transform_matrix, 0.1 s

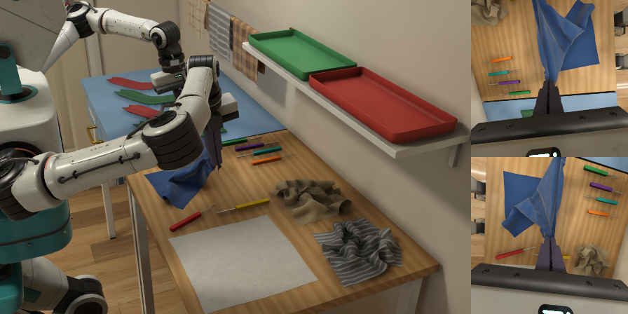R 498 -72 894, 16 15 -98, 99 0 16, 2. L 499 134 890, 16 -15 -97, -99 1 -17, 2. Base. Camera 96 -1138 1554, 34 80 -50, 92 -39 0
right matrix: -0.023 0.987 0.160 0.498 0.989 -0.002 0.151 -0.072 0.149 0.161 -0.976 0.894; gripper: 0.002
left matrix: -0.031 -0.986 0.163 0.499 -0.988 0.006 -0.151 0.134 0.148 -0.166 -0.975 0.890; gripper: 0.002
base: 0.000 0.000 0.000

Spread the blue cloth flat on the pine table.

right matrix: -0.017 0.992 0.125 0.521 0.988 -0.002 0.156 -0.072 0.155 0.126 -0.980 0.872; gripper: 0.003
left matrix: -0.025 -0.991 0.128 0.523 -0.989 0.007 -0.146 0.134 0.144 -0.131 -0.981 0.868
